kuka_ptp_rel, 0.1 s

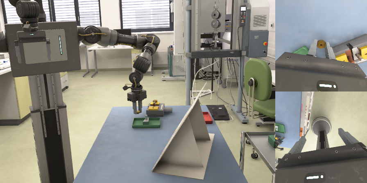R joints 153 7 -126 124 -34 39 -154, 379 -80 413, 0 0 -100, 0 -100 0, 110. L joints 11 81 -46 129 -67 -28 143, 243 461 37, -1 0 -100, -27 96 0, 26. Torso joints 847. Base. Camera 1673 -184 562, -88 40 -25, 42 90 -4

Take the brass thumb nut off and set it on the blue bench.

L: PTP_REL {A1 -0.39, A2 -0.50, A3 -0.21, A4 -0.81, A5 0.64, A6 -0.39, A7 -0.83}
L: GRIP(0.0)
